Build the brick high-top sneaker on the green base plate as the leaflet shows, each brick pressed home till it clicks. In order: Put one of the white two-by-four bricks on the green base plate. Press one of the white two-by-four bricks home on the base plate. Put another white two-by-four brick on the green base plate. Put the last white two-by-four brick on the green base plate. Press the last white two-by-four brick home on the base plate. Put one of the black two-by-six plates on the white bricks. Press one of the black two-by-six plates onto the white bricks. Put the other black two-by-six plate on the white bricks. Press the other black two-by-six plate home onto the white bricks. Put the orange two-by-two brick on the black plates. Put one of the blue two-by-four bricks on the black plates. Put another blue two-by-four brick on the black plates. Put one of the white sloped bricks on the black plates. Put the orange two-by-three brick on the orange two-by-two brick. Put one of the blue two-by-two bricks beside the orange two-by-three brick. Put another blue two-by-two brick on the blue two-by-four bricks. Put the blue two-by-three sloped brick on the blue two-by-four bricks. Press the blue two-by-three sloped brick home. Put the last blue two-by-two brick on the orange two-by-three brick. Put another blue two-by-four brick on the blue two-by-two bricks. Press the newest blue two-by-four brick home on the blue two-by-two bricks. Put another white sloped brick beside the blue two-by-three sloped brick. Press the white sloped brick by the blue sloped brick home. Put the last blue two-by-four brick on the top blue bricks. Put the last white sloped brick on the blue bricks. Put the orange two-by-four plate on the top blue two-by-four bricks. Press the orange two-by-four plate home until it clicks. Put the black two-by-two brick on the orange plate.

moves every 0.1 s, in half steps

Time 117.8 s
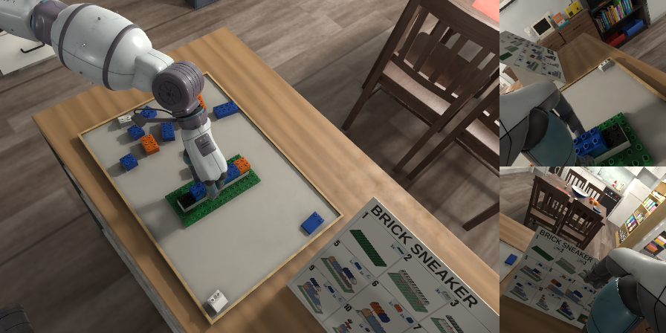C559 R554623246499600500582501557119t521486652i530630654m506630655e505648154 L498699351502600498437503578016t521468653i523419654m509444578e379634414

L500500500t501500500
L500490500i500499500
L500470500t500504500i499496500e498480499
L500452500500498500500t500502500i500498500e495470497
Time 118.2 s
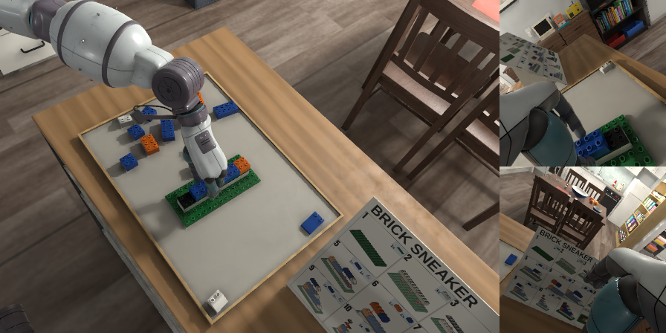C559 R554623246499600500582501557119t521486652i530630654m506630655e505648154 L498695351502600497437503578019t521470653i523416654m509444578e378633414

L498462506500490500500t500504500i500496500m500501503
L495484514500480500500i500496500m500501507
L491496528500462500500i499496500m500500507
L487494537500446500500m500500507e449452504
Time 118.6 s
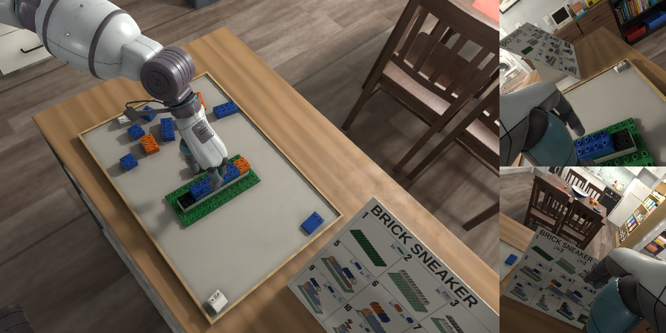C559 R554623246499600500582501557119t521486652i530630654m506630655e505648154 L497692355502600498422503563024t521472653i522412654m509444585e374627415

L483492542500438500500m499500507e445436499
L482490541501434498500m499501506
L482494544501434498500m500501504
L485496543501434498500m500500502e463488504
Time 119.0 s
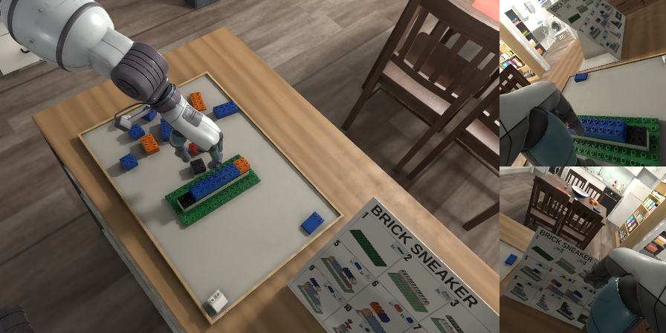C559 R554623246499600500582501557119t521486652i530630654m506630655e505648154 L493690364503600499402503520024t521473653i522411654m509446592e363615414

L484500545500430500500e472524512
L483502549500428500500m500500501e485518507
L482502551503426499500e498498499
L483500546503426499500e509486494
